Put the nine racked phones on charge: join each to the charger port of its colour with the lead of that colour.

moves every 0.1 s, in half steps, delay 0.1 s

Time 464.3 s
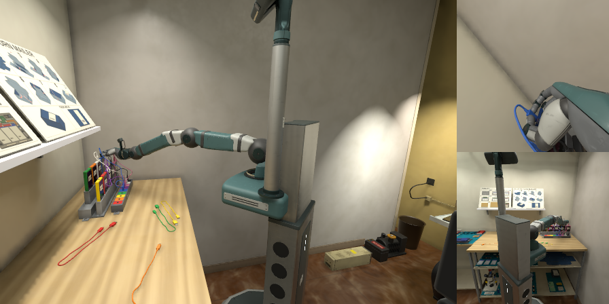C512 R322574560406519473473502596000t519536606i520558609m506545563e458540515

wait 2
R500510500t501516490i502484489
R500512502t501517490i502483489
R498514502
R498516500
R500516500
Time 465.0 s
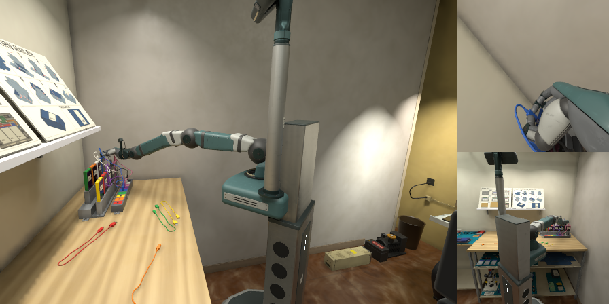C512 R322574560406519473473502596001t519536606i519558608m506545563e458541515

hold
hold
R498516502
hold
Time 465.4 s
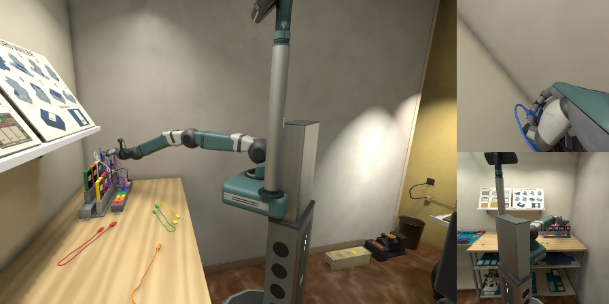C512 R322574560406519473473502596001t519536606i519558608m506545563e458541516

R498516500
hold
R500514498
hold
